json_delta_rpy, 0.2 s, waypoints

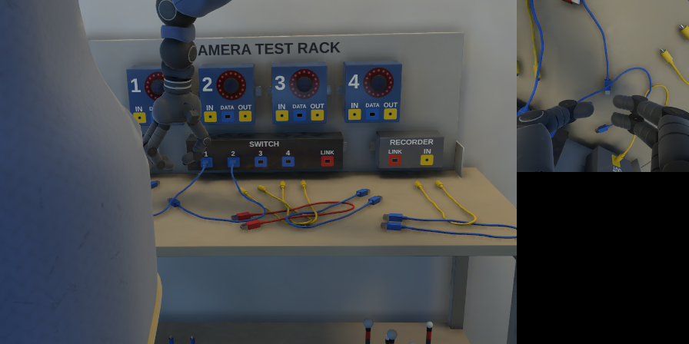R 840 -171 896, 13 9 -99, -45 89 2, 26, tips 0 -25 159, 15 24 160, -15 24 160. Camera -501 -284 1294, 95 -5 -30, -6 -100 -3

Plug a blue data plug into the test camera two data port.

{"arm": {"position": {"x": -8.9, "y": 11.0, "z": 1.4}, "rotation": {"roll": 0.2, "pitch": 0.6, "yaw": 0.4}, "thumb": {"thumb_x": 0.0, "thumb_y": 0.1, "thumb_z": 0.0}, "index": {"index_x": 0.0, "index_y": -0.3, "index_z": -0.1}, "middle": {"middle_x": 0.0, "middle_y": -0.1, "middle_z": -0.1}}}
